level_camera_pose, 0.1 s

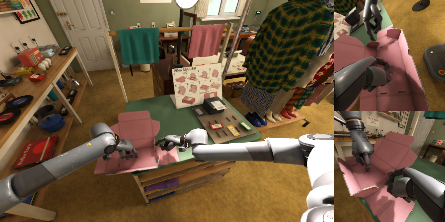R -10 616 341, -38 89 -26, -61 -3 79, 0, tips 35 77 95, 29 110 121, 6 40 65, -13 38 60. L -223 622 308, -27 95 -17, -81 -32 -50, 0, tips 35 -77 94, 29 -108 121, 6 -40 65, -13 -38 60. Base. Head -6 43. Camera 1456, 0 68 73, 100 0 0
R498654335462589474439497579000t500500500i500500500m500500500r500500500 L444655327473595483419468450000t500500500i500500500m500500500r500500500 B500500500 E500500

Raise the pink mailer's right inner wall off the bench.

R501655338462588471440501580000i500501499 L443658326469593480421463451000i500497499 E501500
